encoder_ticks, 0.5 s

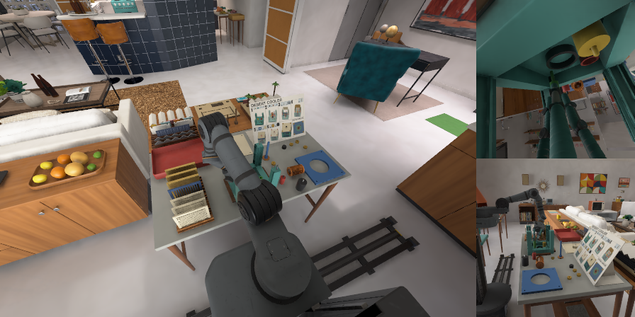R joints 3 -13 65 103 -69 68 -60, 478 -159 81, -30 -72 -62, 92 -5 -38, 25. Torso joints 800. Base. Camera 12 141 853, 62 -25 -74, -37 -93 0
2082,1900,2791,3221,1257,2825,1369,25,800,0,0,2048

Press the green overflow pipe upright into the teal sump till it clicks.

2087,1901,2788,3228,1260,2810,1371,19,799,0,0,2048
